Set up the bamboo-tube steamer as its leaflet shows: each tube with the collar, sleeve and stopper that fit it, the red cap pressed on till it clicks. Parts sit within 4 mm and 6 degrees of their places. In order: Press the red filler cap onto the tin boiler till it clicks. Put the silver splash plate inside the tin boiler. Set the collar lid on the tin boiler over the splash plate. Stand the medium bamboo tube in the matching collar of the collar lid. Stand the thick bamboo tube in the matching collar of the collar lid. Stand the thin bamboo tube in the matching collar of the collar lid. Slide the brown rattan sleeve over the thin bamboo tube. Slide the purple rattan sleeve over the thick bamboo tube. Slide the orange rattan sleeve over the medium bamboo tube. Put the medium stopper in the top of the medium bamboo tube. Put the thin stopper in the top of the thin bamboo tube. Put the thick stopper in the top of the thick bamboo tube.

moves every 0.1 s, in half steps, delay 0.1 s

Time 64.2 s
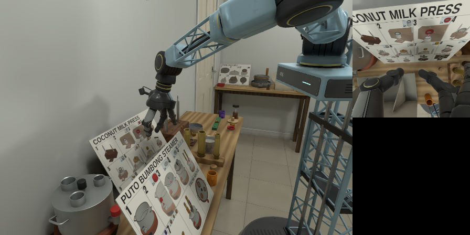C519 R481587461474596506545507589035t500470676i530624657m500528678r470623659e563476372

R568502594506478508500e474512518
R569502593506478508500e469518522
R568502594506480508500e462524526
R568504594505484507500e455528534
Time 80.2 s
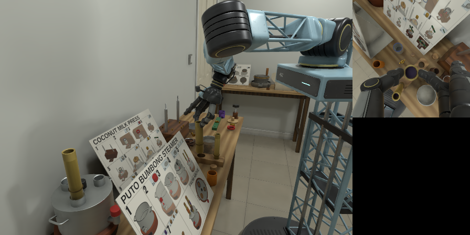C519 R527592496458589484464500593032t500471675i530606672m500526677r470607671e536492400

R426462422501510502500e580436415
R426464422501510502500e580440425
R427464419500512500500e580444432
R427464419500512500500e579450438
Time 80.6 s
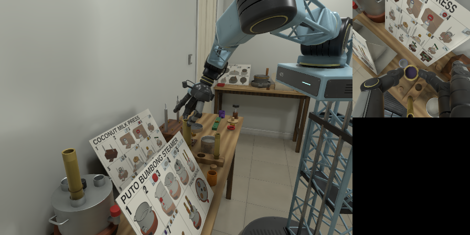C519 R510584477457589488473500596032t500471675i530608671m500526678r470606672e556475379

R425464420501514502500e576454448
R426464422501514502500e570458456
R427464419501514502500e565462464
R427464419499514503500e559466469
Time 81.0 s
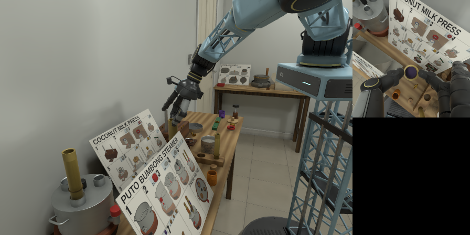C519 R496577463456589492481500598032t500471675i530608671m500526678r470606672e567468371

R425464420499514503500e550468477
R426464422501514502500e543476482
R426464422501514502500e539484483
R428464421501514502500e531488486
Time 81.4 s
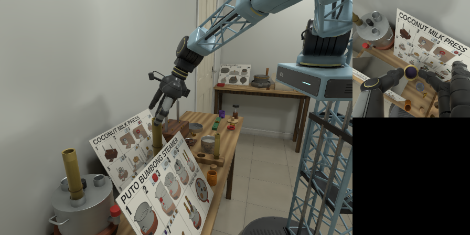C519 R481570446455589496492500600032t500471675i530608671m500526678r470606672e578461366

R427464419500514500500e524494488
R425464420498514501500e516500491
R426466422499514503500e511506492
R426464422499514503500e504514492
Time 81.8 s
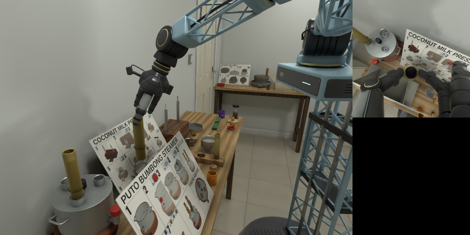C519 R466563429455590501502500600032t500471675i530608671m500526678r470606672e582460364

R427464419499512503500e500520493
R425466420500512500500e492526496
R425466420498510501500e484532499
R426466422499510503500e478536500
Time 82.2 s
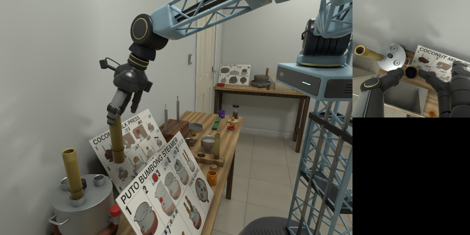C519 R450556413456589506512500599032t500471675i530608671m500526678r470606672e582464362

R428470421499510503500e473538504
R426472422499512503500e465538510
R435488431498516501500e460544513
R448506443498518501500e466548511
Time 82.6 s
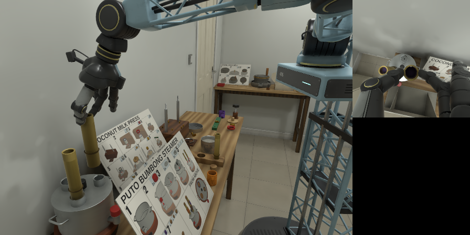C519 R433549394456589511522499598032t500471675i530608671m500526678r470606672e574475364

R471524469498512501500e477542506
R489532488
R499524503498502501500
R502508503
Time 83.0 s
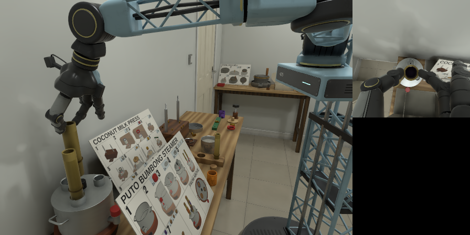C519 R427555389457589514529499596032t500471675i530608671m500526678r470606672e571482365

hold
hold
R486500505
R472502509501500502500
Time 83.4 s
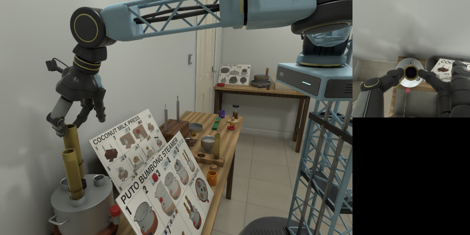C519 R428555389457589514530500595032t500471675i530608671m500526678r470606672e571482365

R460508516
R459510514501500502500
R469512512
R481516508
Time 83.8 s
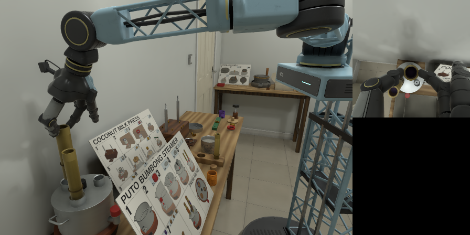C519 R420556391457589515530499595032t500471675i530608671m500526678r470606672e565484369

R492516503
R498514501e497516499
R500514500
R500516500
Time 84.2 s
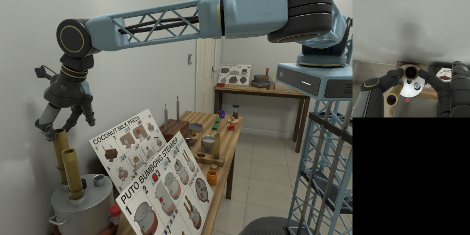C519 R418560392456589515530499595032t500471675i530608671m500526678r470606672e562487370

R500518500
R501522502
R501522502
R501518502
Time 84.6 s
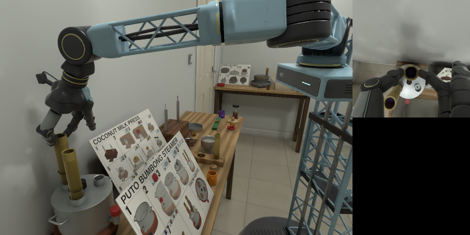C519 R418564392456589515530499595032t500471675i530608671m500526678r470606672e562489371

R501510502
hold
hold
R500500500
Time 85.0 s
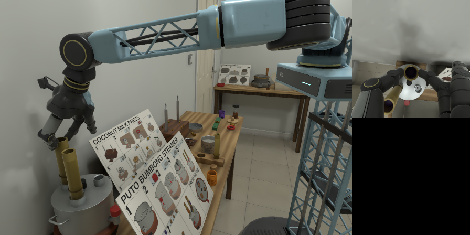C519 R418567392456589515530499595032t500471675i530608671m500526678r470606672e562490370

R500502500t500511497m500482494r500502499
Rt500504499m500494498r500501500
Rt500499500m500500501
R500504500m500501500
Rt500499500
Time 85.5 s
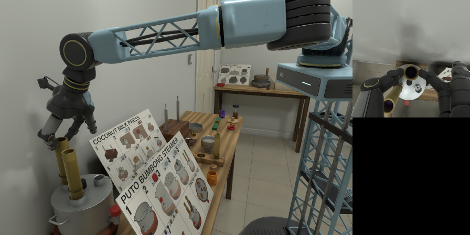C519 R418567392456589515530499595035t500470675i530608671m500528678r470606672e562490370

Rt500499500m500500499
R500496500t500497500m500502500
R501476502t500492500i500506496m500507500r500507496
R502454503500498500500t500489500i500507495m500511500r500508495e506476498
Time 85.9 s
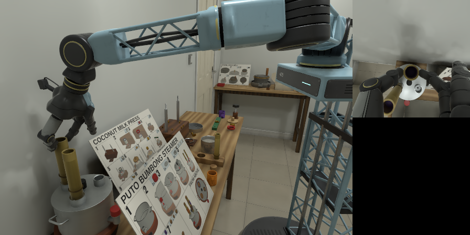C519 R418567392456589515530499595037t500468676i530608671m500529678r470605672e562490371

R509446516499488503500t500488500m500512500r500513490e513462494
R518454533501478504500i500510492m500509500r500512490
R535476561498476504500i500509492r500509492
R553498583498478504500i500509493r500509492e525434495
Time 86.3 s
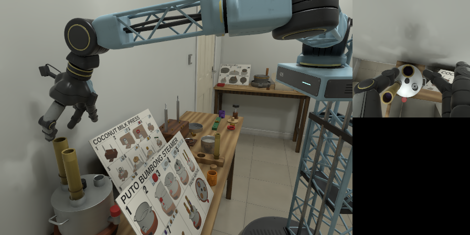C519 R419558395454588511522499598061t500457676i530614666m500541678r470615665e565482369

R560512600499482503500i500509492r500508493e519444499
R561518599499484503500i500507494e509452506
R559518595499484503500r500507494e502452513
R560520597501484502500i500503497r500503497e494464516
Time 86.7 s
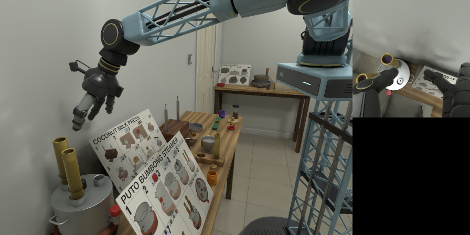C519 R431559413450587502508502600065t500455676i530622660m500543678r470619662e569469369

R560520597500484500500r500505496e486468522
R559522595498482501500e478478525
R561522594499480503500i500503497e475484527
R565522594499480503500i500504496e471492528
